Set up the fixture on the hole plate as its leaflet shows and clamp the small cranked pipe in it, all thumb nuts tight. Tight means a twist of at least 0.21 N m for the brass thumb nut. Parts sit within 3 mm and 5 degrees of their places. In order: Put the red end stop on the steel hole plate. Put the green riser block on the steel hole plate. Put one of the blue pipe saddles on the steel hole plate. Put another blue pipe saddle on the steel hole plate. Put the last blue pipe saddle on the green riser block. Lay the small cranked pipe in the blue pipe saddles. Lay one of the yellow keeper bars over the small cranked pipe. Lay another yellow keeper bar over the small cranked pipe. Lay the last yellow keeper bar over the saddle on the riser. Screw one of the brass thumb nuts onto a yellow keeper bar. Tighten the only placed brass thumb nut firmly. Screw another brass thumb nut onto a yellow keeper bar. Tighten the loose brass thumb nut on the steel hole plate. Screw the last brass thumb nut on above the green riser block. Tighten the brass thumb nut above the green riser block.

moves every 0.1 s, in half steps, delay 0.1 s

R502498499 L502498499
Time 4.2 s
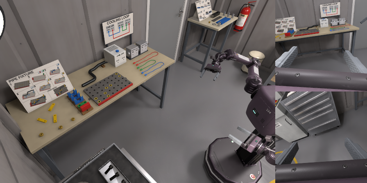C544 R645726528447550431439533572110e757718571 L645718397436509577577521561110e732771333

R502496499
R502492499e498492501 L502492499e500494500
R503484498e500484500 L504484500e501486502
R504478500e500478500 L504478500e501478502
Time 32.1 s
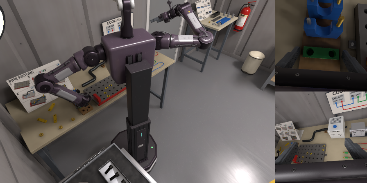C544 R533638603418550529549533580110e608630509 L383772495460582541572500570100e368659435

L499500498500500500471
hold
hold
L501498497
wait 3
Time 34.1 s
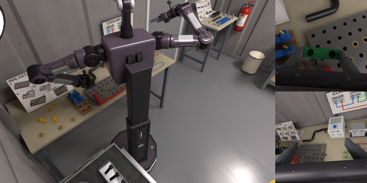C544 R533638603419550529549533580110e608630509 L399746529486582556597500523080e364651440

L554504591500534500500
L555506590500534500500e510578556
L557508589500534500500
L559510588499534498500
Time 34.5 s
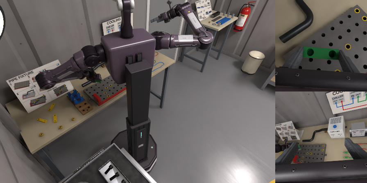C544 R533638603419550529549533580110e608630509 L412747550501582557600501497080e366669452

L559512585499534498500
L560514583502532499500
L563518581502532499500
L565522579500534500500
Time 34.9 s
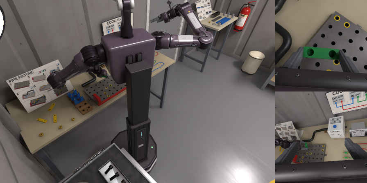C544 R533638603419550529549533580110e608630509 L425751570516582555596500471080e373682470

L564524578500534500500
L566526574502532499500
L566530569502532499500
L563536562500534500500
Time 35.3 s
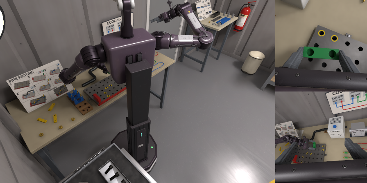C544 R533638603419550529549533580110e608630509 L441758588530582549585500448080e383688491

L549536543500534500500
L531528526501530502500
L513516509503518501500
hold
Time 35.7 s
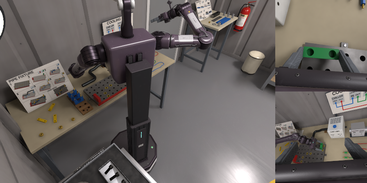C544 R533638603418550529549534580110e608630508 L450765597540582541571500430080e390687503

hold
hold
hold
hold
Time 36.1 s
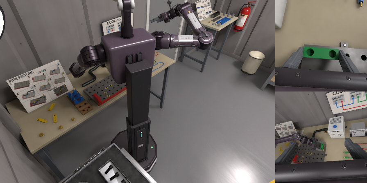C544 R533638602418550529549533580110e608630508 L450765597541582540570500428080e390687503

L502502499
L501504497
L500508496
L500512496
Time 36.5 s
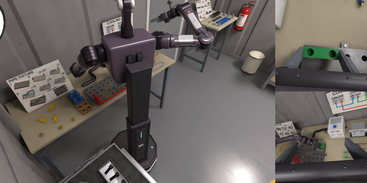C544 R533638603418550529549534580110e608630508 L450766597541582540570500428080e391688503

L501514497
L501514497
L499512498
L499508498
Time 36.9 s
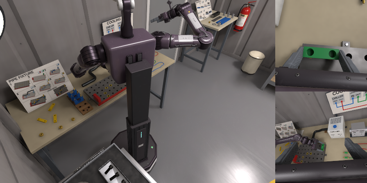C544 R533638603418550529549533580110e608630508 L451770597541582540570500428080e392688504

L499502498500500500500
hold
hold
L501500497500500500520
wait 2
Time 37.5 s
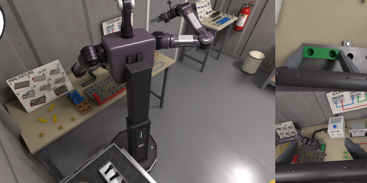C544 R533638603418550529549533580110e608630508 L450771597541582540570500428080e393688504

hold
hold
hold
hold
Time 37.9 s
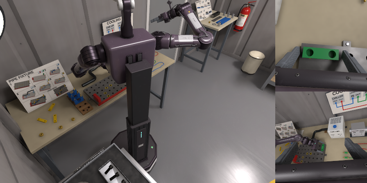C544 R533638603418550529549534580110e608630508 L451771597541582540570500428100e393689504

hold
L490488492500492500500
L479472482498476501500
L463462464498466501500
L443460441498464501500e456504424
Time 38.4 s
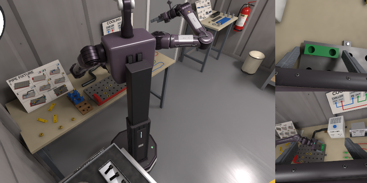C544 R533638603418550529549534580110e608630508 L449768596537582543576500434100e390689501

L429466427497462502500
L426472422497462502500
L426478422498464501500
L425482420498464501500
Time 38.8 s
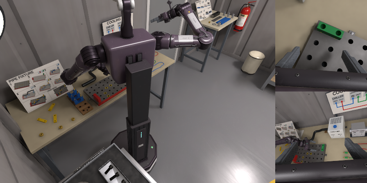C544 R533638602418550529549533580110e608630509 L432760579521584550592500462100e377686477

L426484417496464500500
L427486416496464500500
L427488416498464501500
L429490415498464501500
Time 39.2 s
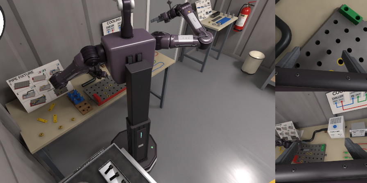C544 R533638603418550529549534580110e608630509 L418757563508585552599500486100e371679463

L428490413497464499500
L430490412497464499500
L431492411496464500500
L431492411496464500500
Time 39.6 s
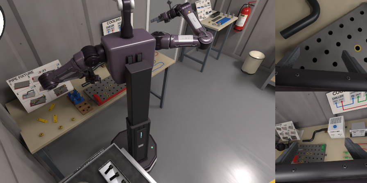C544 R533638602418550529549533580110e608630509 L400754542491586550598500517100e365661445

L433492410497464499500
L435494409497464499500
L435494409497462499500
L436494411496464498500
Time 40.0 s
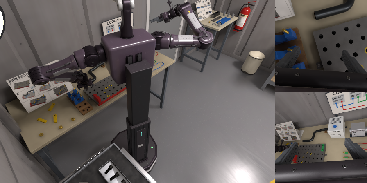C544 R533638603418550529549533580110e608630509 L386753524480588544591500541100e363647440

L444496420496464498500
L457498437497464499500
L472498461499472498500
L490500480
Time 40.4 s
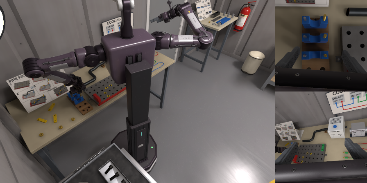C544 R533638602418550529549533580110e608630509 L374752508470589535576500565100e363633438

L500500496498498501500
hold
hold
L501520497
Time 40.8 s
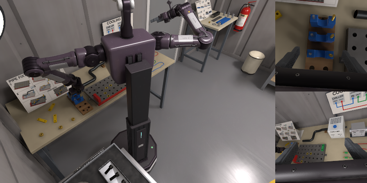C544 R533638603418550529549533580110e608630509 L373752506469589532572500569100e363632438

L501542497
L499560498
L498566501
L502552499
